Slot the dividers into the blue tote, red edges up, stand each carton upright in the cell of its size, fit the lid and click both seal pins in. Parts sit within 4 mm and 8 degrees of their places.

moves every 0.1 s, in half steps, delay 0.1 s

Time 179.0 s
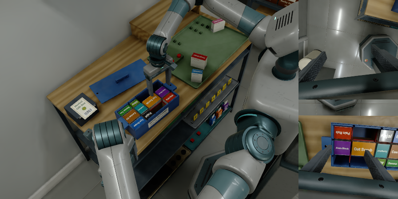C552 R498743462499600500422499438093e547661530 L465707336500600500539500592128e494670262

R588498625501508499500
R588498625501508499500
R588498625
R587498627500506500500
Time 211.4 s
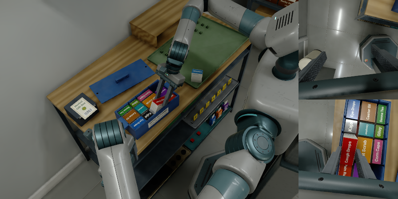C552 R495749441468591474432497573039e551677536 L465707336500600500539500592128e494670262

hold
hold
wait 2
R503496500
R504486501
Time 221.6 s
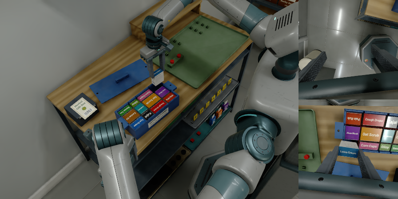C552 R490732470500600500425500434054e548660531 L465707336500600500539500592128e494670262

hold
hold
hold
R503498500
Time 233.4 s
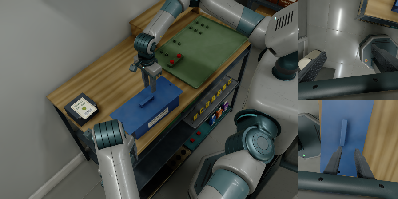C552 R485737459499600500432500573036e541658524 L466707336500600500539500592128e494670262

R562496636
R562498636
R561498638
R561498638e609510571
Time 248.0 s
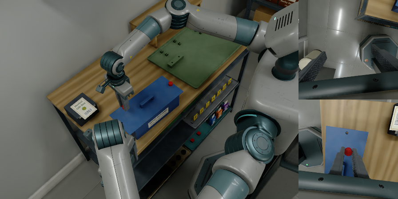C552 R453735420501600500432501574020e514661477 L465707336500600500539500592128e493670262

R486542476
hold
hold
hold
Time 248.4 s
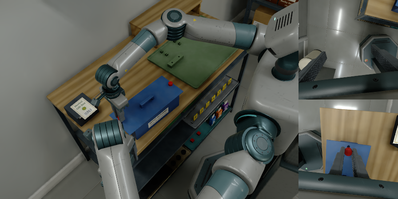C552 R450741416500600500432500574020e513665474 L465707336500600500539500592128e493670262

hold
hold
R503512503
R503524503
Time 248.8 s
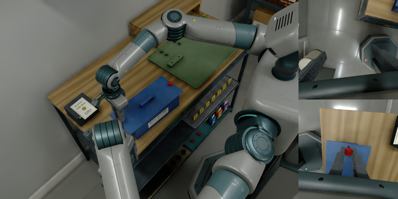C552 R450741416500600500432500574020e513665474 L465707336500600500539500592128e493670262

R503532503
R504532501
R503532500
R503532500
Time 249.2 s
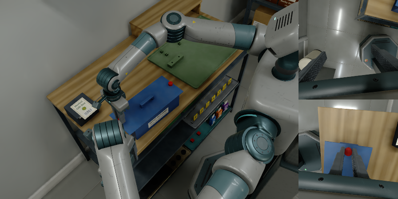C552 R450746416500600500432500574020e513668474 L465707336500600500539500592128e493670262

R503532500
R503534500
R503528500
hold
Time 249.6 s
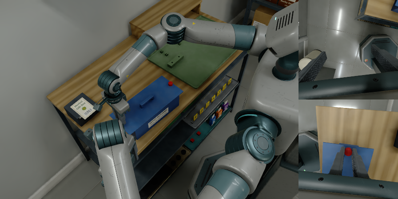C552 R450749416499600500432499574020e512670474 L466707336500600500539500592128e493670262

R503512500
R503506500
R503498500
R503494500
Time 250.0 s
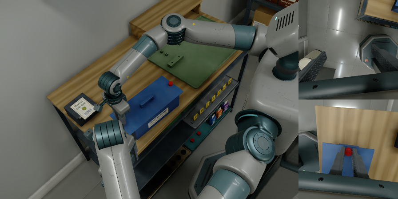C552 R450750416499600500432499574020e512670474 L466707336500600500539500592128e493670262

R503492500
hold
hold
R503492500500500500516
hold
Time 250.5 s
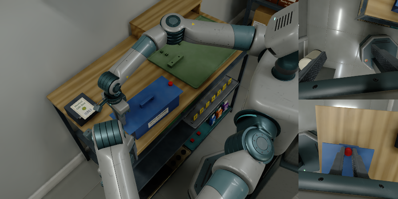C552 R450750416500600500432500574020e512670474 L465707336500600500539500592128e493670262

hold
hold
R504496501
R509472502
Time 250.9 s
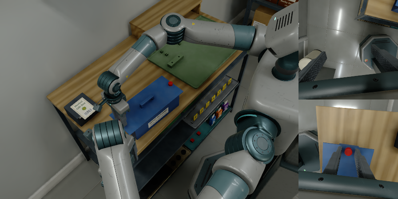C552 R450749416500600500432500574036e512669473 L465707336500600500539500592128e493670262

R519446504500500500540
R548428509500500500540e517448535
R581424515500500500540e528434558
R608426521500500500540
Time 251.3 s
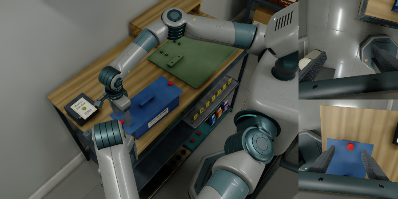C552 R456740417500600500432500574078e515662479 L465707336500600500539500592128e493670262

R623430526500500500540
R628434526499500499519
R631434526
R631434526500500497500
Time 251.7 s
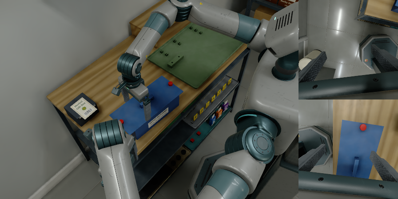C552 R475729421499600500432499574128e522651492 L466707336500600500539500592128e494670262

R627436525
R613444523
R590456518
R560472512
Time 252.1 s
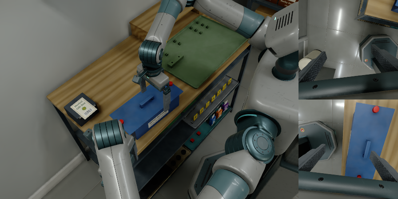C552 R493720425499600500432499573128e530643501 L466707336500600500539500592128e494670262

hold
hold
hold
R504498501
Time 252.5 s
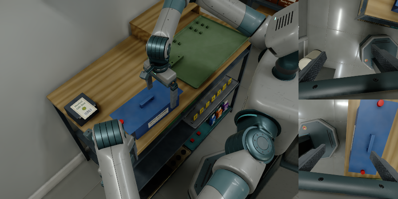C552 R496718425500600500432500574128e531642503 L465707336500600500539500592128e494670262

hold
hold
hold
hold
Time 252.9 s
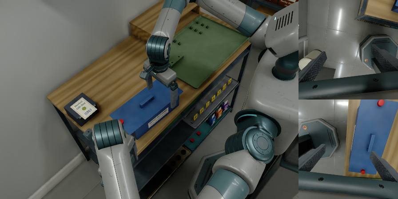C552 R497718425500600500432500574128e531642503 L465707336500600500539500592128e493670262

hold
hold
hold
hold
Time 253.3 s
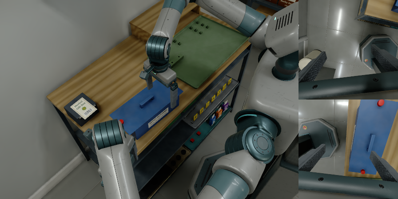C552 R497718425500600500432500574128e531642503 L465707336500600500539500592128e493670262

done
